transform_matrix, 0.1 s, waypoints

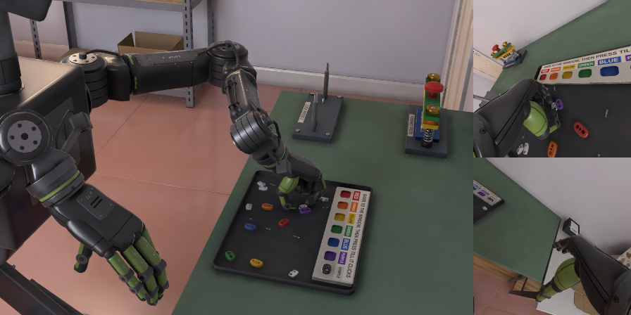R 384 -274 211, 0 0 -100, 100 0 0, 96, tips 15 -12 123, 21 106 124, 4 106 125, -13 107 122, -28 104 102. L 509 240 4, 2 2 -100, -75 -67 -3, 5, tips 18 -32 106, 18 -60 108, 7 -45 63, -10 -43 56, -22 -42 51. Base. Camera 745 -843 789, -28 81 -52, 94 33 0
right matrix: -0.001 1.000 0.004 0.384 1.000 0.001 -0.003 -0.274 -0.003 0.004 -1.000 0.211; gripper: 0.096; thumb: 0.015 -0.012 0.123; index: 0.021 0.106 0.124; middle: 0.004 0.106 0.125; ring: -0.013 0.107 0.122; little: -0.028 0.104 0.102
left matrix: 0.666 -0.746 0.018 0.509 -0.746 -0.666 0.021 0.240 -0.004 -0.028 -1.000 0.004; gripper: 0.005; thumb: 0.018 -0.032 0.106; index: 0.018 -0.060 0.108; middle: 0.007 -0.045 0.063; ring: -0.010 -0.043 0.056; little: -0.022 -0.042 0.051
base: 0.000 0.000 0.000

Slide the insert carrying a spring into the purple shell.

right matrix: 0.000 1.000 0.000 0.384 1.000 0.000 -0.002 -0.274 -0.002 0.000 -1.000 0.211
left matrix: 0.667 -0.744 0.019 0.511 -0.745 -0.667 0.021 0.238 -0.003 -0.028 -1.000 0.004; gripper: 0.000; thumb: 0.018 -0.036 0.104; index: 0.019 -0.055 0.105
